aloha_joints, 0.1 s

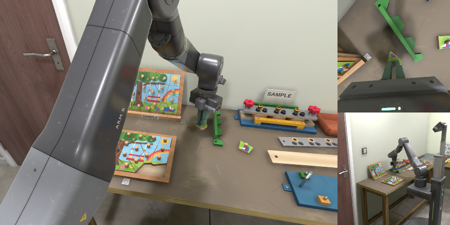R joints 16 54 68 0 58 16, 618 -232 866, 0 0 -100, -54 -84 0, 10. Torso joints 449. Base. Camera 27 -186 1331, 79 12 -60, 16 -99 2
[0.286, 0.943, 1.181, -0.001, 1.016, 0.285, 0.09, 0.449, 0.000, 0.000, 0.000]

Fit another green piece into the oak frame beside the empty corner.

[0.276, 0.913, 1.232, 0.000, 0.998, 0.131, 0.00, 0.449, 0.000, 0.000, 0.000]
